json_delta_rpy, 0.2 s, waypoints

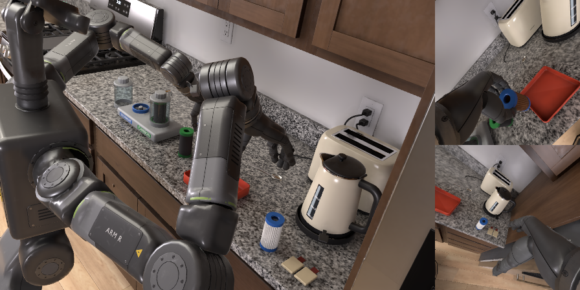R 341 -346 1270, 0 0 -100, 100 0 0, 96, tips 15 -12 123, 21 106 124, 4 106 125, -13 107 122, -28 104 102. L 496 92 1101, 0 1 -100, -99 11 1, 41, tips 14 -18 124, 21 -74 125, 4 -74 126, -13 -67 121, -28 -69 109. Base. Camera -110 -849 1702, 50 70 -51, 85 -52 11

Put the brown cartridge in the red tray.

{"right": {"position": {"x": 0.1, "y": -0.8, "z": -0.6}, "rotation": {"roll": 0.0, "pitch": 0.1, "yaw": 0.0}}, "left": {"position": {"x": 4.1, "y": -48.1, "z": -22.1}, "rotation": {"roll": -0.3, "pitch": -0.3, "yaw": -3.8}, "grip": 0.28, "thumb": {"thumb_x": 1.0, "thumb_y": -23.0, "thumb_z": -5.0}, "index": {"index_x": -0.5, "index_y": 12.9, "index_z": -2.8}, "middle": {"middle_x": 0.3, "middle_y": 9.7, "middle_z": -2.4}, "ring": {"ring_x": 0.0, "ring_y": 0.1, "ring_z": 0.0}, "little": {"little_x": 0.6, "little_y": -0.1, "little_z": -0.1}}}
